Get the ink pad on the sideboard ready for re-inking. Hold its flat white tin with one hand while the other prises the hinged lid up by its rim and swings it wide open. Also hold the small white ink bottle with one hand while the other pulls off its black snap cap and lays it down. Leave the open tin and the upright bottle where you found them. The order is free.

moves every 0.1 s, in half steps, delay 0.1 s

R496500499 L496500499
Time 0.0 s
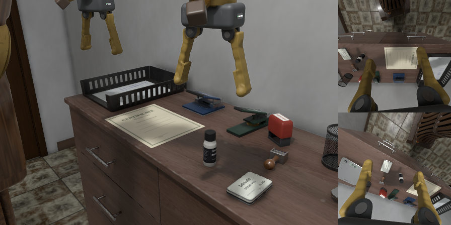C522 R515542375498600499420499560100e450445378 L456541453500600500420500560100e382481472

R502504500 L497498496
R507514505500502500497
R518534516500504500500
R532558526500506500497
R546580538502508498500
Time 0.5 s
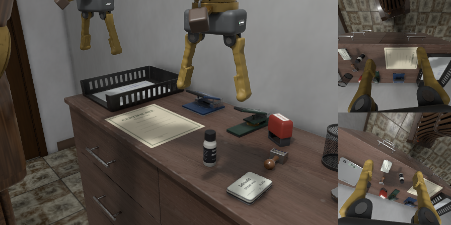C522 R517545376498600499421499561095e452446379 L456541453500600500420500560100e382481472

R555596547502510498500
R558606550502510498500e597592559
R560610554502510498495e595604561
R560612554502510498500e591612560
R560612554502510498497e585618557
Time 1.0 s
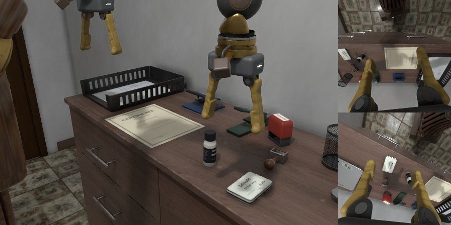C522 R528565386498600499425499566089e468457386 L456541453500600500420500560100e382481472

R558612552502510498500
R558614552501510496500
R546612542503510495500
R532610528
R516592514
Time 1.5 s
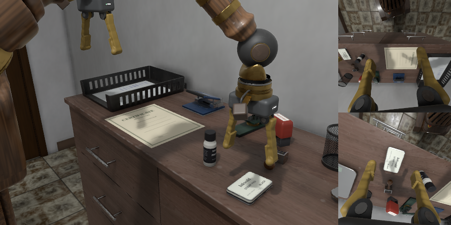C522 R540588397499600499429500571086e483477393 L456541453500600500420500560100e382481472

R507570505
R500544500
hold
hold
R497500496500500500500
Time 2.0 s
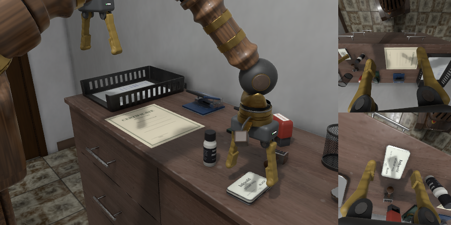C522 R541600398500600500430500571086e488487394 L456541453500600500420500560100e382481472

hold
hold
R501510496
R501522496
R501534496e510562517
R499536496500500500490
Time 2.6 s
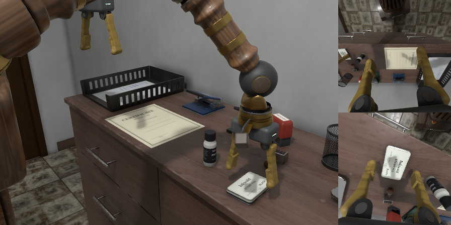C522 R542601398500600500430500571086e489489394 L456541453500600500420500560100e382481472

R499532496
R497522496
R497514496
R497508496
hold
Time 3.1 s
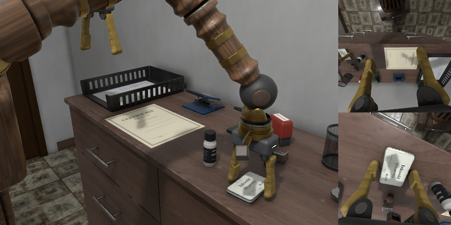C522 R542608398499600500430500571076e491494394 L456541453500600500420500560100e382482472

hold
hold
R497498496502500500474
hold
hold
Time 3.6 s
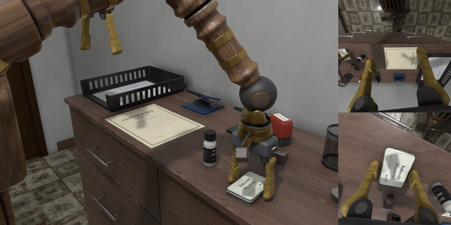C522 R542608398499600500430500571066e491494394 L456541453500600500420500560100e382481472

hold
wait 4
R497496494
hold
hold
hold
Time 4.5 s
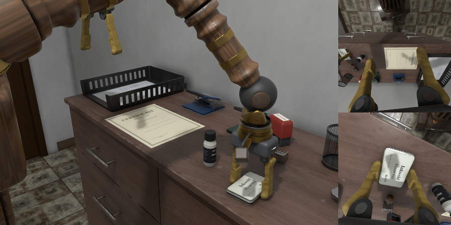C522 R542608398499600500430499571063e491494394 L456541453500600500420500560100e382482472

R497482496 L498500498499500496500
R497464496 L498502500497498492500
R494432501504498499500 L499504504494496487500
R489406508508494501500 L501506510491496479500
R475398524521482505500e485440482 L504510514486494472500
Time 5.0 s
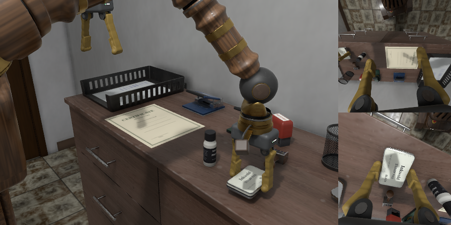C522 R541600399500600502429498570063e489487393 L456542453506600498419506559100e379482475

R461402538534470509500 L504512518483492466500
R451414551544460512500 L505512520480492460500
R448420558548456513500 L505512522480492458500
R444424560550454513500 L505512522480492456500
R444424560550454513500 L505512523480490456500
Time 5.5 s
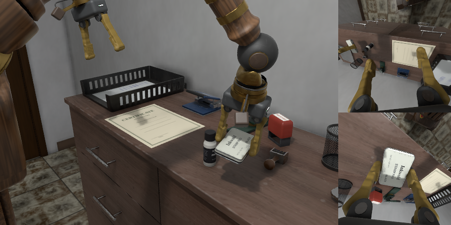C522 R533584407490596524416479550063e489473382 L457544457529595487421531553100e369487483

R442426561552454513500 L505512523480490456500
R442428561552456513500 L505512523480490456500
R440432561553456515500e533524461 L505510522480492456500
R438436561553454515500 L505510522480492456500
R438442563553454515500 L503510522478492457500
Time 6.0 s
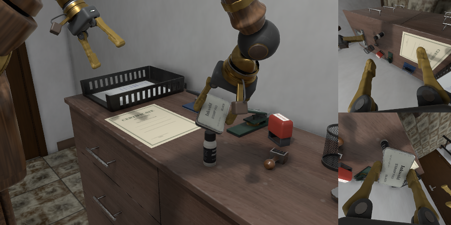C522 R522570420469581550409459511063e493467364 L459547463557579477432561541100e354497492

R438448563552454513500 L503510522478490457500
R436456564550456513500 L503510522480490456500
R434460564550456513500 L503510522480490456500
R432468564552456513500e536582539 L503510520480492456500
R430472564553456515500 L503510520480492456500
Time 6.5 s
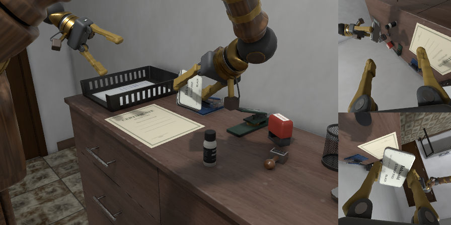C522 R508560436442554561419456462063e500477359 L460549468580552471454585525100e340513497

R430476564553454515500 L504510518480492456500
R430478564551454515500 L506508517480490456500
R430480564550456513500 L514506514480490460500
R428482563550456513500 L523506507483490462500
R428482563553456515500 L536504497485490468500
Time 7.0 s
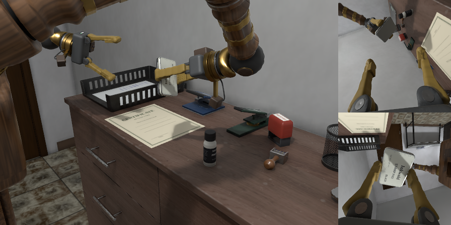C522 R496557448421529554439467428063e504489366 L462551473592525470478597512100e335528496

R430482560551456515500 L545506490488492471500
R431482558551456515500 L550504485488492475500
R433484554546460514500 L550504483491494477500
R443486542538468511500 L540500484492494483500
R455490527527476508500 L529500488494496487500
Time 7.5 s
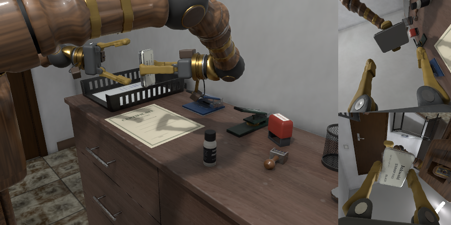C522 R483554461406506532467492406063e501506383 L472553472596504473496600502100e340549489

R471492512517486506500 L515496490
R482494501
L501494494
R491496493
hold
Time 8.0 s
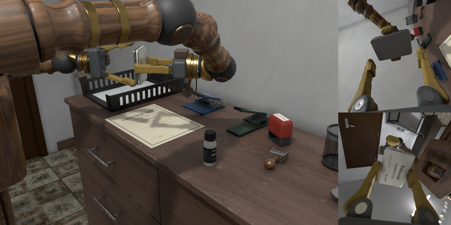C522 R479553465403500525475500403063e497514391 L475553471597499474501600500100e344557485

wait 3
L497492492
L497492490
hold
hold
L499494494
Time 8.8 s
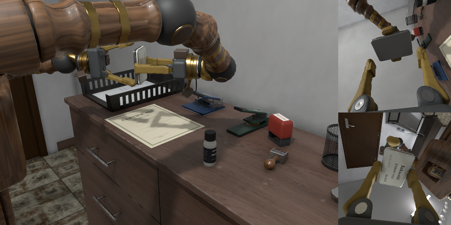C522 R479553465403500525475500403063e497514391 L475553471597499474501600500100e344557485

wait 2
L507494493
L515494490502498500500
L523494489
L524494486
L520494487
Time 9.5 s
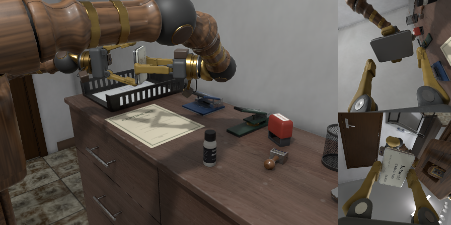C522 R479553465403500525475500403063e497514391 L477553470597499474501600500100e346556485

L517494490
hold
L505494491
hold
hold
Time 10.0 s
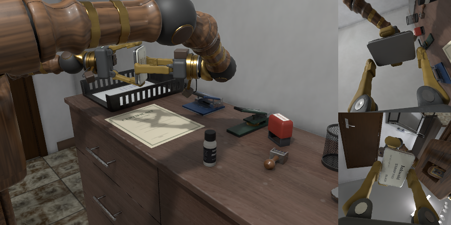C522 R479553465403500525475500403063e497514391 L480553469597499474501600500100e350556484

L499494494
L499494494500500500480
hold
hold
hold
hold
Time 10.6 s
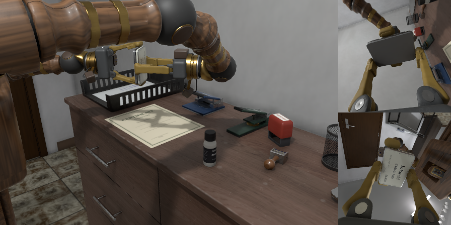C522 R479553465403500525475500403063e497514391 L480553469597499474501600500094e350557484

hold
R495496491500504502500
R501496490500510502500
R505496491500518502500
R511496490500526500500 L497492494502498500500
R513496490500536500500
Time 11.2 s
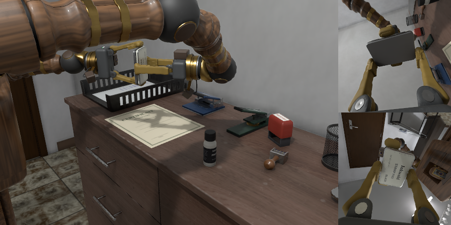C522 R480553464405500531469500405063e499511388 L481553469596500473500600500093e350556484

R517496490500544500500e524482454
R514498488500550500500e525478448
R512498488500550500500
R510498486500550500500
R510498486500548502500
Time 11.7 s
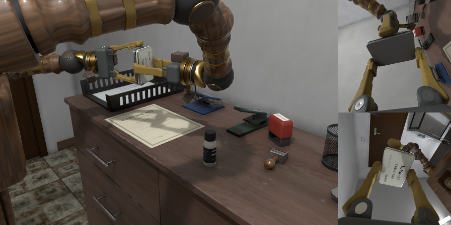C522 R482553463418500558442501418063e505504376 L481553469597499474501600500093e350556485

R510498484500550502500
R508498485500550502500
R508498485500548500500
R508498485500544500500
R506498485500538500500
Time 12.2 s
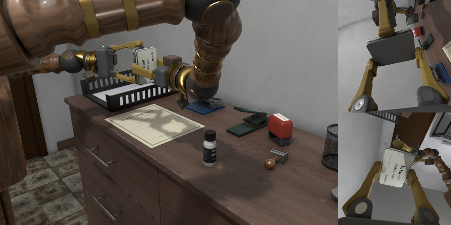C522 R484553461442499582418500442063e509501359 L481553469597499474501600500093e350556485

R504500487500530500519
R503500490498520500500
hold
hold
R498498498500500500500
